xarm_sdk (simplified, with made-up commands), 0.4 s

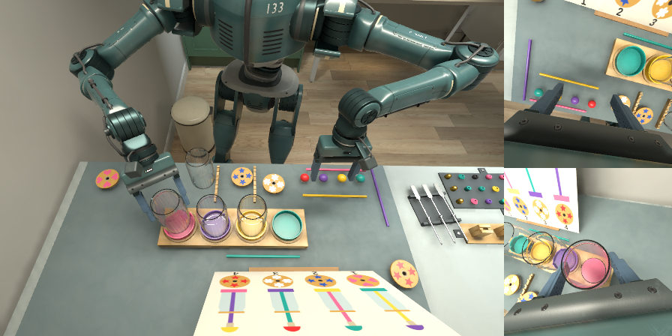R 579 -83 164, 46 45 -77, 69 -72 -1, 74. L 393 292 164, 17 5 -98, 26 -97 0, 88. Base. Camera 770 156 726, -52 -11 -84, -24 97 2
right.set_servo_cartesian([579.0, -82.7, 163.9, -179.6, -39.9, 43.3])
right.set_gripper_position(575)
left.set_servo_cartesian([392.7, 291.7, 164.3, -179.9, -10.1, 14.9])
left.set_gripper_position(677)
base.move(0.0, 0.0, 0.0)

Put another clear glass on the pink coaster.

right.set_servo_cartesian([578.1, -83.5, 151.9, -179.6, -40.0, 43.3])
right.set_gripper_position(489)
left.set_servo_cartesian([392.3, 291.6, 164.3, -179.9, -10.1, 15.0])
base.move(0.0, 0.1, 0.0)
